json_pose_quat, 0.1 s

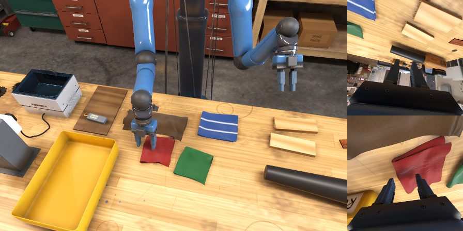R 658 -106 917, 26 2 -97, 10 99 4, 55. L 461 423 1115, 70 12 -71, -17 98 0, 30. Camera 1181 131 1799, -61 -13 -78, -16 99 -4
{"right": {"position": [0.658, -0.106, 0.917], "rotation": [0.131, 0.052, 0.990, 0.014], "gripper": 0.055}, "left": {"position": [0.461, 0.423, 1.115], "rotation": [0.382, -0.081, 0.920, 0.032], "gripper": 0.030}}

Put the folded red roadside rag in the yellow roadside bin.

{"right": {"position": [0.658, -0.106, 0.913]}, "left": {"position": [0.461, 0.423, 1.114]}}
